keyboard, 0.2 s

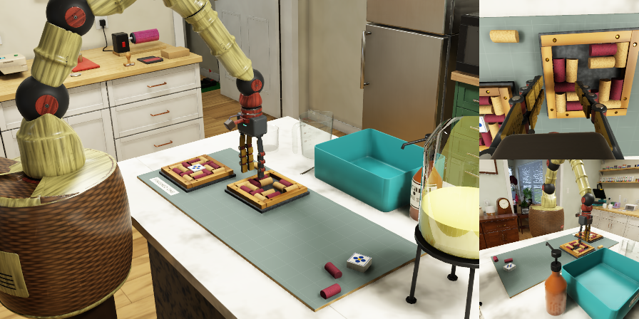R 9 760 1667, 0 100 -1, 58 -1 -81, 56. Base. Camera 832, -2 40 92, 100 5 0

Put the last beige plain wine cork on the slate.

> d6 r4 w43 e1
